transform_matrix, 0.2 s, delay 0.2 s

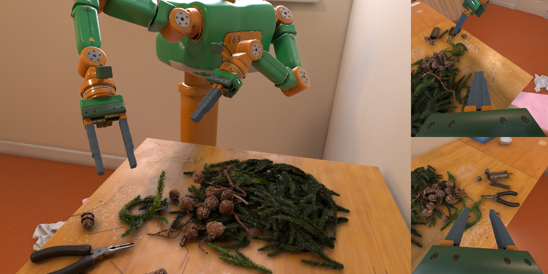R 369 -462 104, 73 -7 -68, -13 -99 -4, 48. L 256 -221 120, 12 -76 -64, -99 -13 -4, 0. Camera 927 -627 414, -77 50 -41, 53 85 3
right matrix: 0.675 -0.126 0.727 0.369 -0.115 -0.991 -0.065 -0.462 0.729 -0.040 -0.683 0.104; gripper: 0.048
left matrix: 0.054 -0.991 0.124 0.256 -0.637 -0.130 -0.760 -0.221 0.769 -0.038 -0.638 0.120; gripper: 0.000

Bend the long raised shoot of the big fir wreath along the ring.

done
